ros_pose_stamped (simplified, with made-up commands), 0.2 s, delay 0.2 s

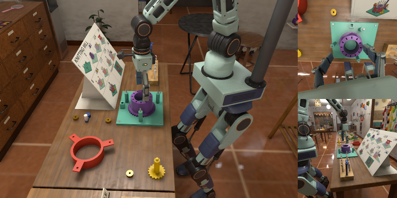R 407 21 994, 1 0 -100, -4 -100 0, 112. Base. Camera 617 771 1573, -24 -74 -63, -95 30 0
pose: {position: {x: 0.4073, y: 0.0215, z: 0.9937}, orientation: {x: -1.000, y: 0.022, z: -0.004, w: 0.002}}
gripper: {position: 0.1121}
base: {forward: 0.0000, left: 0.0000, turn_left: 0.000}

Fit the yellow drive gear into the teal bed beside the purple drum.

pose: {position: {x: 0.4210, y: 0.1247, z: 1.0034}, orientation: {x: -1.000, y: 0.017, z: 0.000, w: 0.002}}
gripper: {position: 0.0720}
